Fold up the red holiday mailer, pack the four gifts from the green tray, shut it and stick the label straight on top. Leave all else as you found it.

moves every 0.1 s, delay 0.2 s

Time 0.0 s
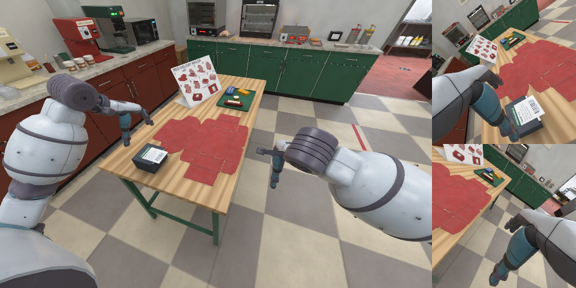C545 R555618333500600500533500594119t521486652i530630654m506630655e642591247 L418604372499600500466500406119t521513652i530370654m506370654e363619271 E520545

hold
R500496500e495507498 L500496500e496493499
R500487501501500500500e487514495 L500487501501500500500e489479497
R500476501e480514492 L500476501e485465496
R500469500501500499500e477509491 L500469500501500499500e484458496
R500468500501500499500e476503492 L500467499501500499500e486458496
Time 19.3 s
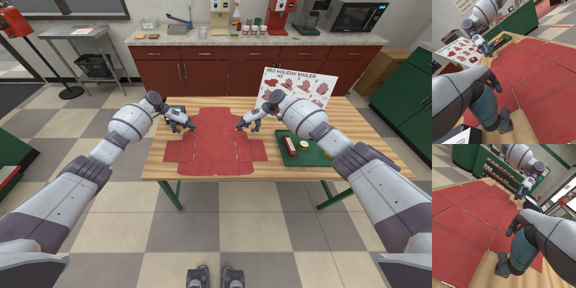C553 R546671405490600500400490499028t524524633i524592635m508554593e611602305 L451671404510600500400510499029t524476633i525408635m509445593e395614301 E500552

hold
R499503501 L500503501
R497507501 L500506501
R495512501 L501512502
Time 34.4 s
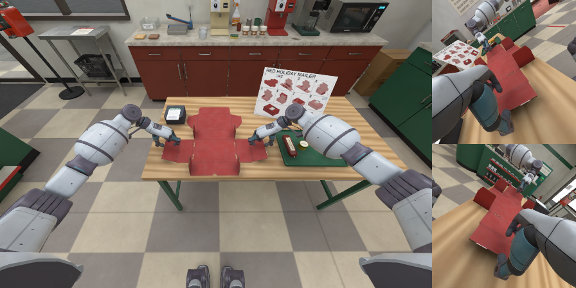C552 R560670380492600501400492499032t525521634i524592635m508554593e635603283 L434669379509600501400509498032t524479635i525408635m509445593e372617276 E500552

R471484499499499503500e496499508 L530487500500501497500t500495498
R467488500499499504500e493503508 L532492500500500496500t500497499
R466492500500500504500e491506507 L531495501500500496500t500499501
R468492500 L529493500
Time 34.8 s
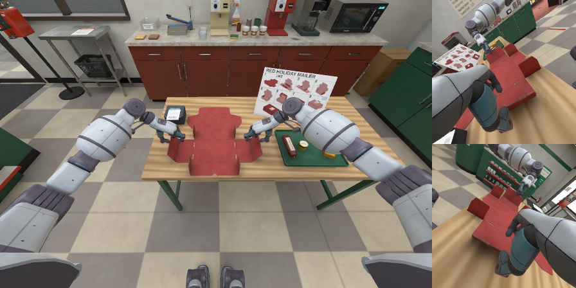C552 R551662379489599500401489499025t524528629i524592635m508554593e634602286 L444662378511599501401511499025t523472630i525408635m509445593e374617279 E500552

R471489500t501499502 L526487500500500499500t501502503
R476480500500500500500t500498503 L521479500500500501500t501503502
R482473500500500499500t500497503 L517472500500500502500
R485466500500500498500 L514468500t500502501
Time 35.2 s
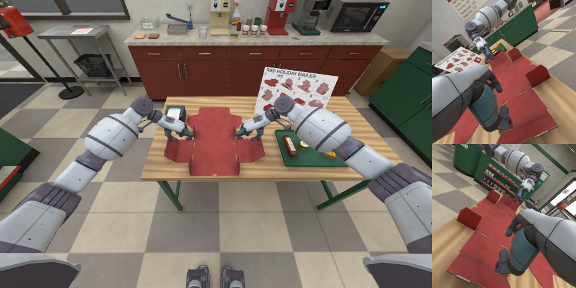C553 R539658378488599500401488499025t525527631i524592635m508554593e631602288 L455657378512599501401512498026t524473632i525408635m509445593e377617280 E500552

R486467499t500498501 L513468499499500501500
R488472500500500499500 L510474500500500501500t500501500
R492482500 L507483500
R496492500
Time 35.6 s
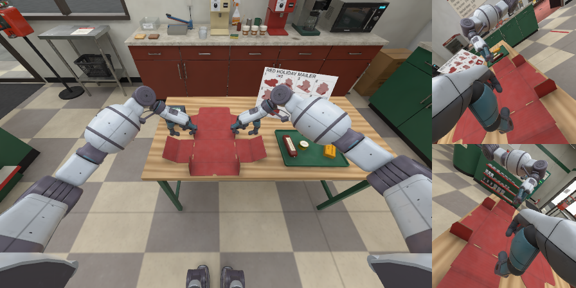C552 R534645379490600500400490499028t524525633i524592635m508554593e630599292 L460644378510600501400510498028t524475633i525408635m509445593e378614285 E500552

L501497501
L500500500499500500500
hold
R500500500500500499500
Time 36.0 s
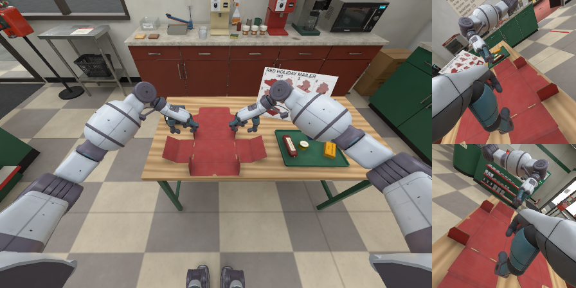C553 R533642378490600500400490499028t524524633i524592635m508554593e630598293 L461642378510600501400510498029t524476633i525408635m509445593e378614286 E500552

hold
hold
R499501497500500501500e502498499 L506500498500500501500t499504506i499497505
R498501494 L515498495t497507511i498493510
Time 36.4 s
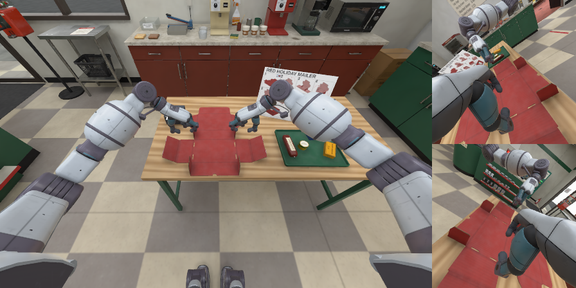C553 R533642378491600500400491499028t524524633i524592635m508554593e630598293 L461642378509600500400509498029t524476633i525408635m509445593e378614286 E500552

R497501488500500502500 L529495490500501502500t495509515i497492514
R496501481 L540496486500501503500t498509514i498490514
R494502474499500503500 L545501485500501504500t502509509
R492500469500500504500 L542508487500500504500t502511505i500490504
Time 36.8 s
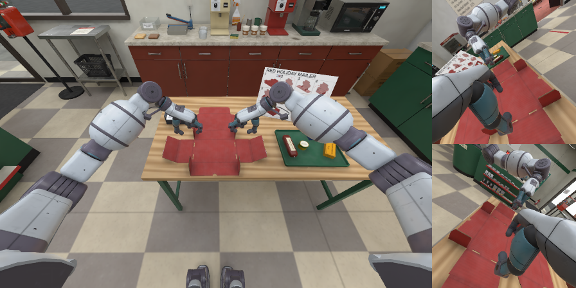C553 R531643374489599500401489499028t524524633i524592635m508554593e632598291 L471641375507600500400507499044t520485648i521398650m509445593e382615289 E500552

R490501465500500505500 L533518492500500504500t502511502i500489501
R490501464500500505500 L524526496500500504500t501512501i500487501
R490502463499500505500 L517531500500500503500t502512500i500488500
R490502464499500505500e514501479 L514533500500500502500t498512499i500490499
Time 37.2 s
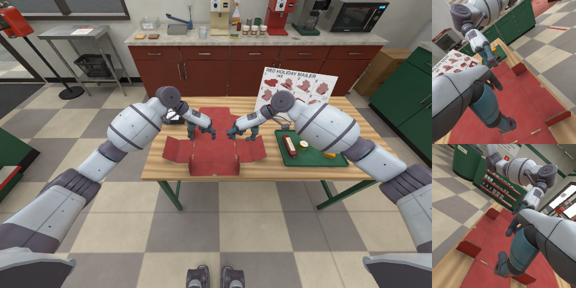C552 R527643361484599500401484499028t524524633i524592635m508554593e637600282 L484647371501600500400501499064t523498654i521384655m509445593e389618292 E500552

R490502464499500505500 L509529501t498512498i501491498
R490503465500500505500 L505525500
R491507468500500505500 L501522500t499504499
R492510473500500505500 L500522499i500499500
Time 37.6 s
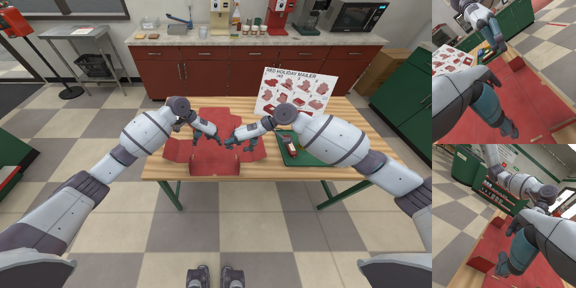C553 R523644346477597500403477499028t524524633i524592635m508554593e642601273 L488659371499600500400499499084t522513652i522371653m509445593e393622291 E500552

R493512479499500505500 L500522501
R494515483499499505500 L500523501500500501500
R495517487499499505500 L500522500
R495518488500500505500 L500519500
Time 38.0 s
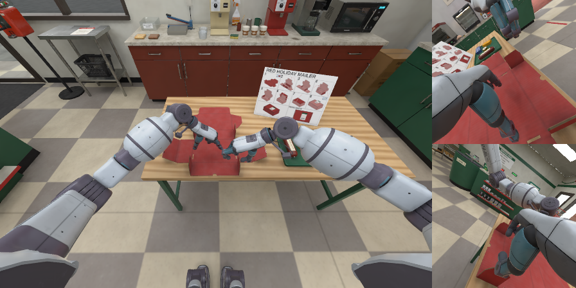C552 R520648337471596500404471499028t524524633i524592635m508554593e645604267 L488668372498600500400498499085t521514652i522372653m509445593e395624289 E500552

R495519489500500505500 L501515499
R496520490500500505500 L500512500
R496520492500500505500 L500511500
R496518493500500505500 L500512500
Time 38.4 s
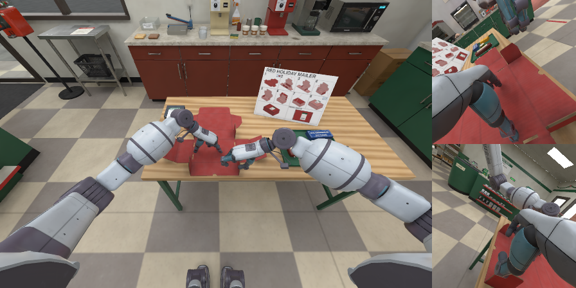C552 R518655333464593499407464499028t524524633i524592635m508554593e644608261 L488675371498600500400498499085t521514652i522372653m509445593e396626288 E500552

R497514494 L501511500
R498509496500500502500 L500513500
R500505499 L500513500i499498499
Li499497499
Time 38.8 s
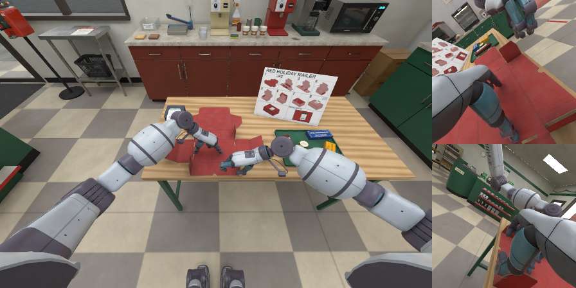C552 R516661331460592500408460499028t524524633i524592635m508554593e643611259 L489676372499600500400499500086t521515651i522372653m509445593e396627288 E500552

Lt500498501
Li500496499
Lt500497501i500496499
Li500496499
